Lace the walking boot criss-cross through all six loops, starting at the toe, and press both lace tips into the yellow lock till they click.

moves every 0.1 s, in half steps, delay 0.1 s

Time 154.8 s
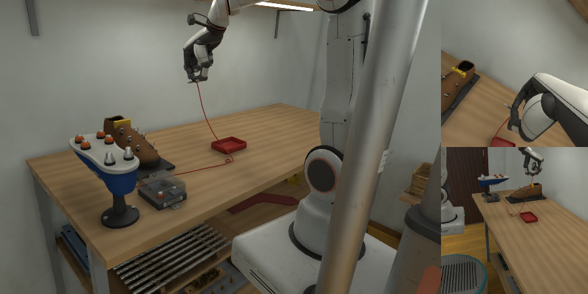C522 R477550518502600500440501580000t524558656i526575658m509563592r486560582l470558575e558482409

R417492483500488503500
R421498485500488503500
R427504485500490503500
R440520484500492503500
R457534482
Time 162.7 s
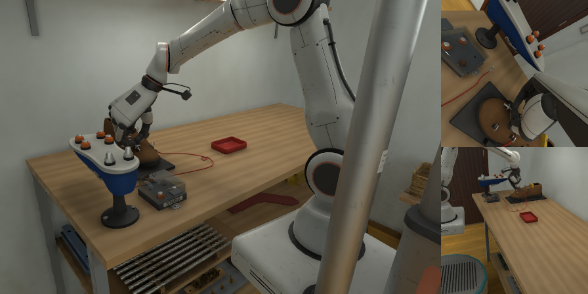C522 R437593474489593535431519430000t524558655i526575658m509563592r486560582l470558575e538488417

R504502499492492491500
R504500499495496494500
R501500499497498497500
hold
hold
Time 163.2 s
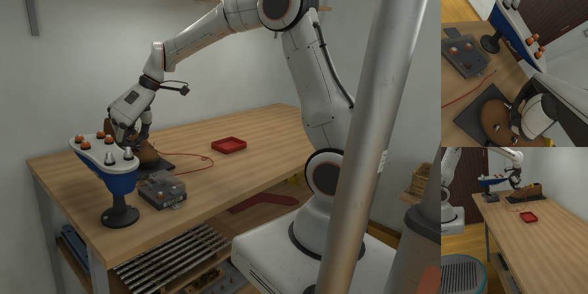C522 R437594474492595531435519426000t524558655i526575657m509563592r486560582l470558575e535490420

hold
R504496499
R506498497
hold
hold
Rt501504498
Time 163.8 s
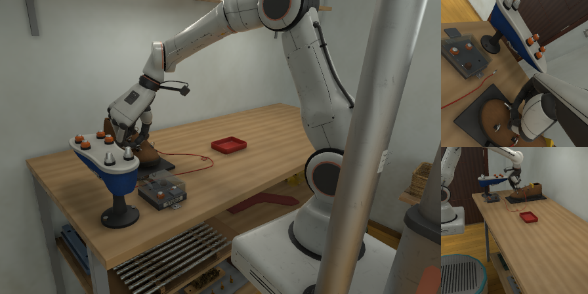C522 R437594474492595531435519426000t524558655i526575657m509563592r486560582l470558575e536490420

Rt500502498i500499498m500499502r500499502l501499502
Rt500496499i499504499m500500503r499500505l501497504
Rt500492500i499508500m500500508r500498508l501498508
Rt500493500i499508500m500499506r500499506
Rm500500504l500500505
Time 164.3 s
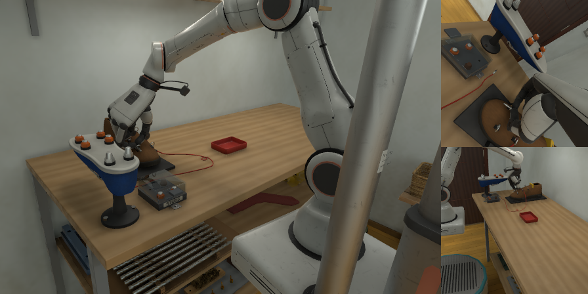C522 R437595473492595531435519426000t524552655i526581657m509563598r486558589l470556581e536490420

Ri500501500m500500503r500500503
Rm500500503
Rm500500503r500499502
Rm499500503
hold
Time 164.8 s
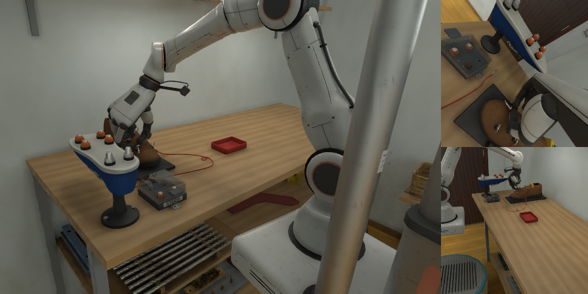C522 R437594473492595531435519426002t524550654i526584657m509562603r486557593l470556584e536490420

Rm500500502
hold
Rm500500501
hold
hold
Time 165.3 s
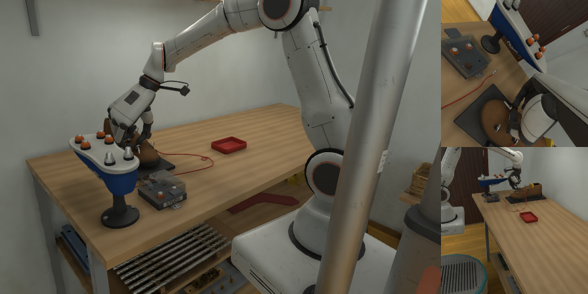C522 R437594473492595531435519426001t524550655i526584657m509562605r486557594l470556584e536490420

hold
hold
hold
hold
hold
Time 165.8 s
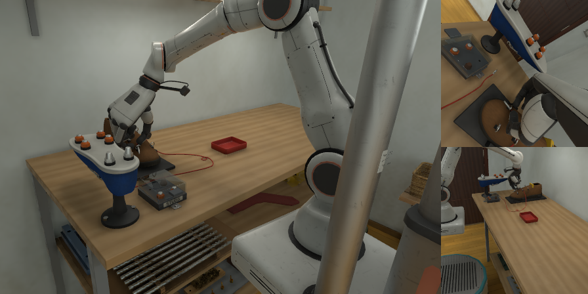C522 R437594473492595531435519426001t524550654i526584657m509562605r486557594l470556584e536490420

hold
hold
hold
R503494497t500498500i499502500
R504488496501502501500
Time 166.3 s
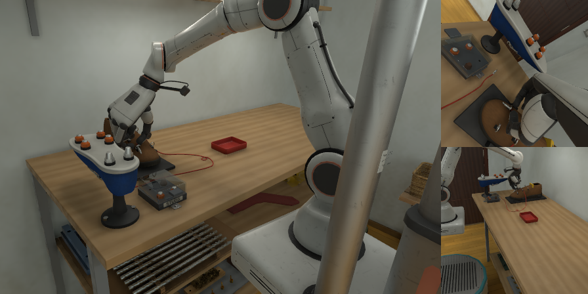C522 R437594473492595531435519426002t524550654i525584657m509562605r486557594l470556584e536490420

R506486492503506503500
R509488486505512506500
R512496484511520509500
R515504481515524511500
R515512484512522511500
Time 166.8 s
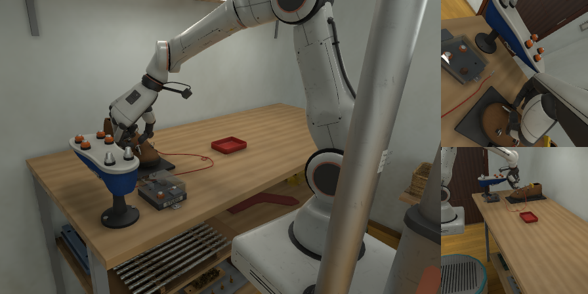C522 R439593470492592539424520438004t524548655i525585657m509562606r486557594l470556584e543485412

R513514491511518509500
R507514499508512506500
R504512502503506503500
R501506504501502501500
R501502504
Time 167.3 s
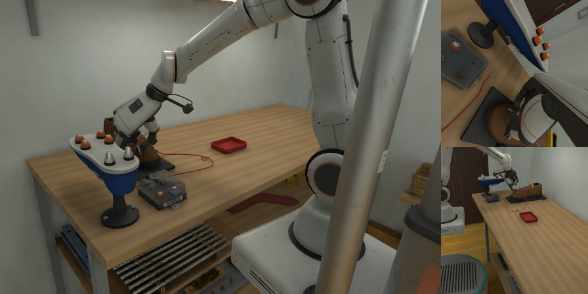C522 R441596470492589545417520447004t524548655i525586657m509562606r486557594l470556584e546484409

hold
Ri501500500
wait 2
R500500500i499500500
R499502501t500503500i499497500
Rt500505500i500495500
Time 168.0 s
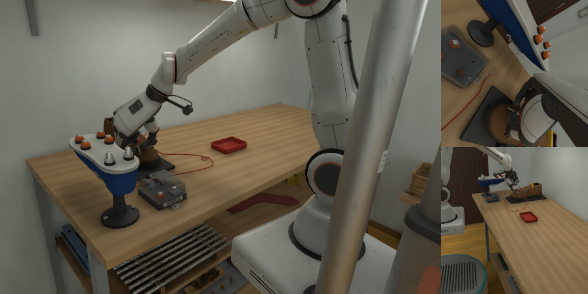C522 R440597471492589545417520447003t524549654i525585657m509562605r486557594l470556584e546484409

Ri500495500
R503498500t500499500i501495500
Ri501495500
Rt500498500i501494500
Rt500501500i500499499
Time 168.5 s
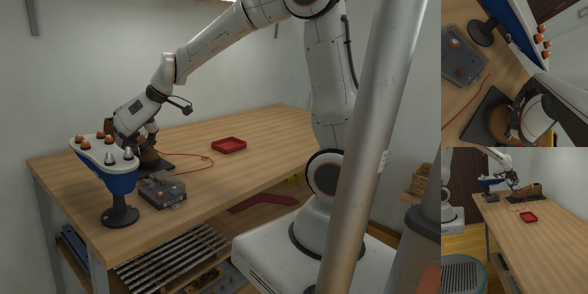C522 R440597471492589545417519447000t524549655i527577657m509562605r486557594l470556584e546484409

Rt500504499i500498498m500500498r500500499l500500499
Rt500505499i500498499m500499495r500500496l500500496
Rt500503499r500500496
Rm500500496r500500496l501501496
Rt500502499m500501497r500501497
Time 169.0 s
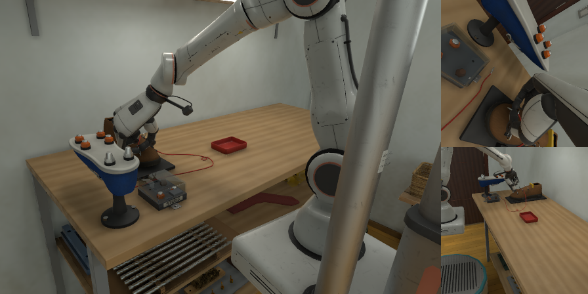C522 R440597471492589545417519447000t525552654i527575656m509561600r486557589l470556580e546484409

Ri500499500m500501497r500501497l500501498
hold
R501498499t500502500
R503498497499504499500
R503498494496506498500i500499499
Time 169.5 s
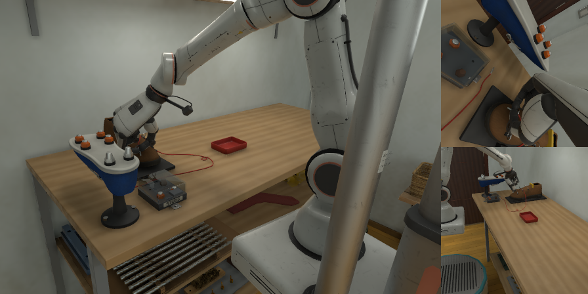C522 R440597470493589545417520448000t525553654i527574656m509562597r486558586l469557578e546484409

R502498493496508498500t500502499
R502498490494512497500i500498499
R501496489493514498500
R501498489492518500500
R502498490489520499500
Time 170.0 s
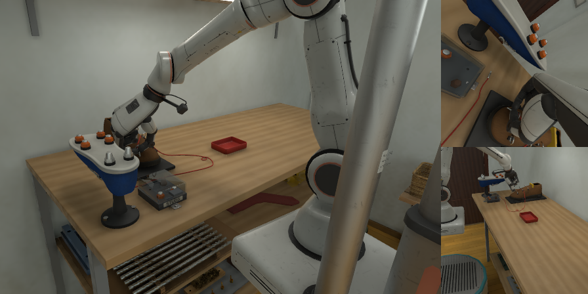C522 R440597468500592540411518457000t525554654i527574656m509562597r486558586l469557578e545484409

R500498492489520499500
R499498490490518501500
R501498489490516504500t500503499m500500499r499501499l501500499
R503498489490516504500m500500498r499501498l501500498
R503500489491514502500i500497499m500500497r500501497
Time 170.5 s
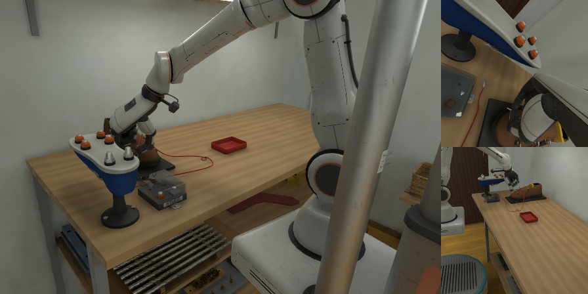C522 R440597464505595530405513472000t524554654i527574656m509562596r486558585l470557577e545484408

R503500489493512504500t500504499m500501497r500501497l500501498
R503498489494508503500m500501497l500501498
R503498489496506501500t500503499m500500499
R503500489t500502499i500498499m500499501r500500501l501500501
R503502489497500500500m500499502r500500502l501499502
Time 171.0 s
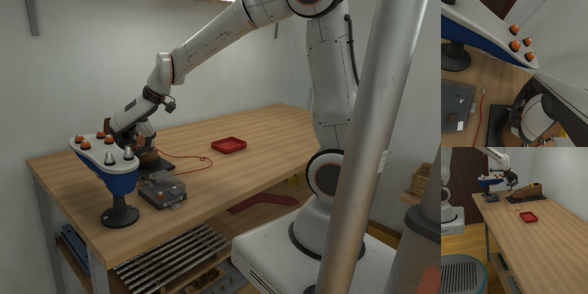C522 R441598461505597525403511479000t524554655i526574657m509563593r486559583l469558575e547484407

R503500489m500500502
R505500490m500500502r500500501
R503500492
hold
R501498499
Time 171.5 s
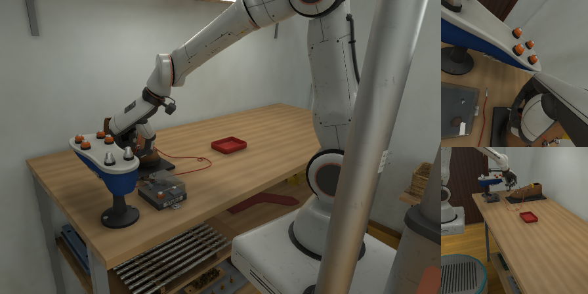C522 R441598459505597524403511478000t524554655i526574657m509562596r486559585l470557577e547483407

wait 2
R507498499497498500500
R511496501496494501500
R518494502493490504500
R524492503491486505500
R528488504490482504500
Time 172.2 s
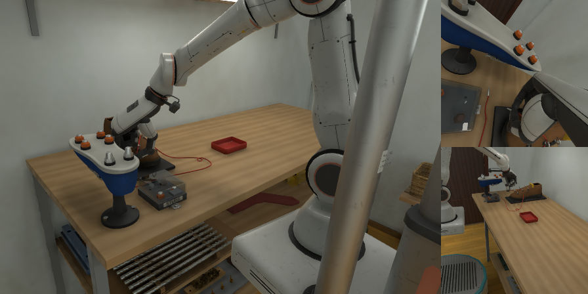C522 R443598459502598520404508472000t524554655i526574657m509562596r486559585l470557577e548483408

R531486504487480504500t501502499i501497498r500500501l500500501
R532482506487480501500r499500500
R535478506486478496500t501503499m500501499r500500499l501500499
R535474506485476495500t500504498i500496498m500501498r500501498l501501498
R536474507485478495500m500501497r500501497l501501498
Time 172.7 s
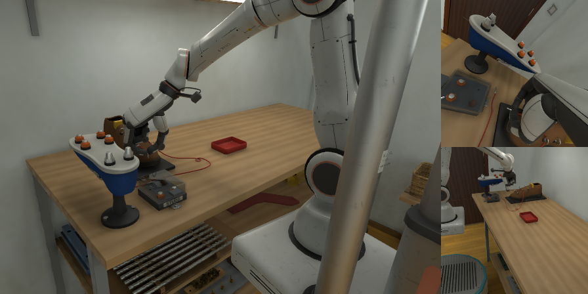C522 R451593459498600509412502453000t525554655i527574657m509563595r486559585l470557577e549484411

R538474506485480492500l500501498
R541474506486482491500m500500498
R541472506488484489500
R541472506486486488500
R541470506485486487500
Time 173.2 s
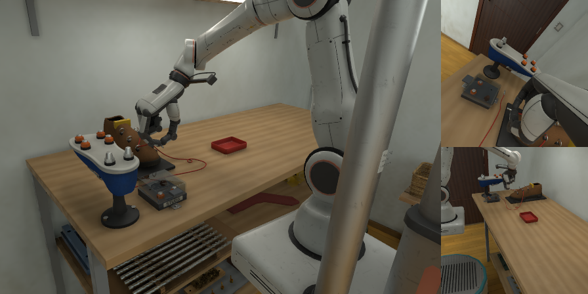C522 R462586460502600498421500438000t524554655i526574657m510563592r486560582l469559574e548485415

R541470506487486485500
R539472505488488487500
R537474505489490488500
R528480504491492490500
R520488504495494491500
